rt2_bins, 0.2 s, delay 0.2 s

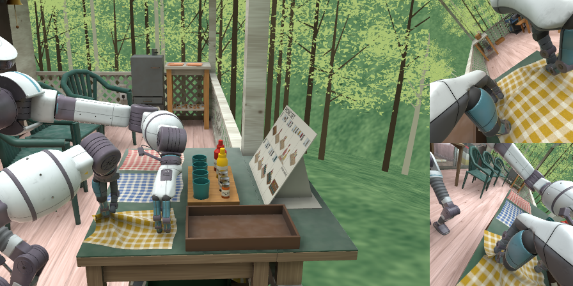R 625 -85 62, -1 0 -100, -29 96 0, 0, tips 22 44 153, 34 57 153, 6 56 152. L 787 -39 23, 0 0 -100, -28 96 0, 58, tips 21 -19 153, 30 -97 155, 6 -97 155. Base. Camera 1215 -1056 633, -24 92 -31, 97 26 1

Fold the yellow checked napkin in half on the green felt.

0 128 128 128 128 128 128 255 128 128 128 128 128 128 128 128 128 128 128 126 128 128 128 130 128 128 128 128 128 128 128 128 128 128 128 128
